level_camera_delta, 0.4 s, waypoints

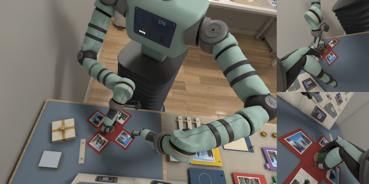R -31 712 317, 0 100 0, -58 0 -82, 29, tips 13 19 104, 18 61 106, 3 61 105. L 107 617 221, 0 100 0, 82 0 -57, 81, tips 13 10 103, 18 -89 104, 3 -89 105. Base. Camera 1528, 10 80 59, 99 -13 0

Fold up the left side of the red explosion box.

R500461499500500500512t500494500i500506500m500506500 L500500499500500500500i500500500 B500500499
